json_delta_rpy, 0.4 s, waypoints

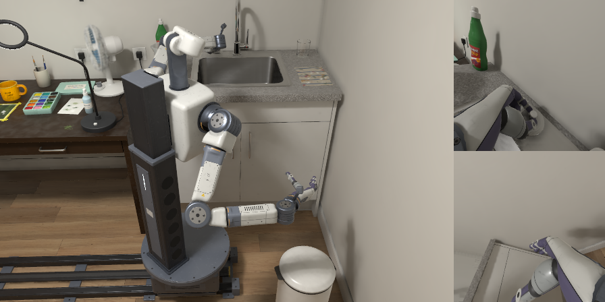R 295 -442 781, 67 73 10, 72 -62 -31, 96, tips 15 -12 123, 21 106 124, 4 106 125, -13 107 122, -28 104 102. L 771 532 952, 74 24 -63, 29 -96 -3, 4, tips 15 -34 124, 15 -63 125, 6 -44 64, -10 -41 57, -22 -41 51. Base. Camera -769 -1059 1766, 58 57 -58, 70 -72 -1

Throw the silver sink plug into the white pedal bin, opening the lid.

{"right": {"position": {"x": -0.4, "y": -0.1, "z": 0.1}}, "left": {"position": {"x": -33.1, "y": -55.4, "z": 51.6}, "rotation": {"roll": -5.6, "pitch": -2.5, "yaw": -9.9}, "grip": 0.00, "thumb": {"thumb_x": 2.3, "thumb_y": -19.2, "thumb_z": -7.0}, "index": {"index_x": 3.1, "index_y": 18.6, "index_z": -6.5}, "middle": {"middle_x": 0.0, "middle_y": -1.0, "middle_z": -0.7}, "ring": {"ring_x": -0.5, "ring_y": -1.6, "ring_z": -0.8}, "little": {"little_x": 0.1, "little_y": -0.9, "little_z": -0.8}}}
